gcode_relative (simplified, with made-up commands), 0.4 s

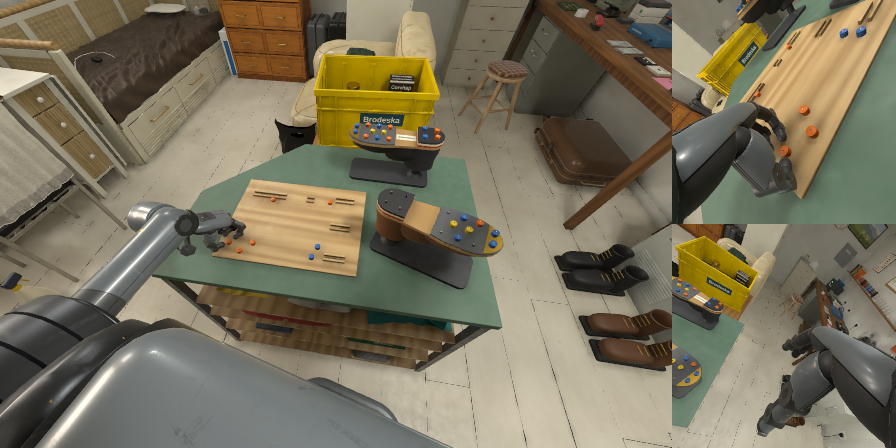R 505 -336 1281, 0 0 -100, 100 0 0, 96, tips 17 -13 122, 29 106 123, 6 107 125, -18 107 121. L 393 460 747, 0 1 -100, -96 30 0, 13, tips 17 -25 107, 26 -67 109, 6 -44 75, -13 -40 67. Base. Head 21 53. Camera 119 26 1367, 57 22 -79, 36 -93 0

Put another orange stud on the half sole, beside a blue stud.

T2 G91 G1 X-0.2 Y-0.3 Z0.1 A0.0 B0.0 C0.0 S6.6
T2 M100 (thumb) 0.0 -4.9 -0.1
T2 M100 (index) -1.5 5.2 -0.2
